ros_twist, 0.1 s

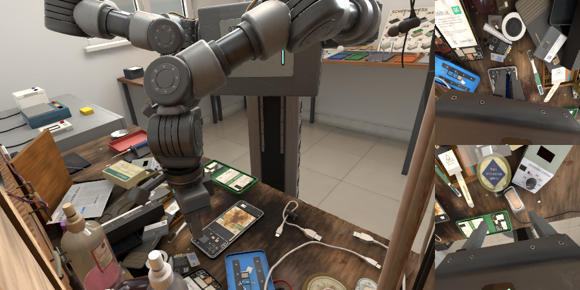R 371 -140 92, 0 0 -100, -41 -91 0, 88. L 600 -8 45, 1 0 -100, -69 -72 -1, 8. Base. Camera 912 215 425, -80 -39 -47, -38 92 -11

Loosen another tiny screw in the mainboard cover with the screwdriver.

right_twist: {linear: {x: 0.000, y: 0.000, z: 0.000}, angular: {x: 0.00, y: 0.00, z: 0.00}}
right_gripper: {position: 0.088}
left_twist: {linear: {x: 0.009, y: -0.004, z: 0.003}, angular: {x: 0.00, y: -0.01, z: -2.12}}
left_gripper: {position: 0.000}
cmd_vel: {linear: {x: 0.000, y: 0.000}, angular: {z: 0.00}}
